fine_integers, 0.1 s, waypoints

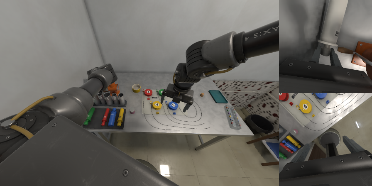R 457 -1 306, 0 0 -100, 0 -100 0, 110. L 519 677 39, 13 34 -93, 39 -88 -26, 29. Base. Camera 122 36 720, 60 29 -74, 44 -90 0
45724,-85,30622,31390,-73,-56,11000,51943,67730,3943,-27654,-5288,-2794,2888,0,0,0

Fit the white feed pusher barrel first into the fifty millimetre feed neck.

45701,-183,30631,31396,-74,-53,11000,51965,67291,8790,-27688,-5332,-2957,0,93,0,-2
